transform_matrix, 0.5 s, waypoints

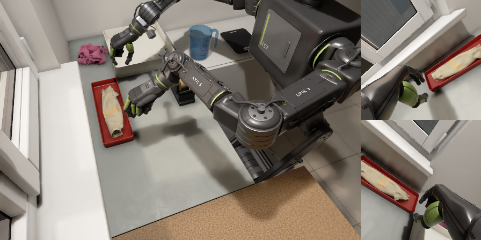R 573 -303 124, 18 0 -98, 98 0 18, 16, tips 15 25 124, 15 69 125, 6 43 74, -10 40 66, -21 39 59. L 571 -15 125, 18 -1 -98, -98 0 -18, 28, tips 15 -25 124, 23 -69 125, 6 -68 125, -10 -41 66, -21 -39 60. Base. Camera 638 548 743, -23 -60 -77, -94 35 1
right matrix: 0.004 0.984 0.180 0.573 1.000 -0.004 -0.002 -0.303 -0.001 0.180 -0.984 0.124; gripper: 0.016; thumb: 0.015 0.025 0.124; index: 0.015 0.069 0.125; middle: 0.006 0.043 0.074; ring: -0.010 0.040 0.066; little: -0.021 0.039 0.059
left matrix: 0.000 -0.984 0.180 0.571 -1.000 -0.002 -0.010 -0.015 0.010 -0.180 -0.984 0.125; gripper: 0.028; thumb: 0.015 -0.025 0.124; index: 0.023 -0.069 0.125; middle: 0.006 -0.068 0.125; ring: -0.010 -0.041 0.066; little: -0.021 -0.039 0.060
base: 0.000 0.000 0.000

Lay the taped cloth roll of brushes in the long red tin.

right matrix: 0.002 0.985 0.173 0.553 1.000 -0.002 0.000 -0.306 0.001 0.173 -0.985 0.132; gripper: 0.017; little: -0.021 0.040 0.059
left matrix: 0.001 -0.985 0.172 0.552 -1.000 -0.003 -0.007 -0.011 0.008 -0.172 -0.985 0.133; gripper: 0.029; thumb: 0.015 -0.025 0.125; index: 0.024 -0.068 0.126; middle: 0.006 -0.069 0.125; little: -0.021 -0.039 0.059
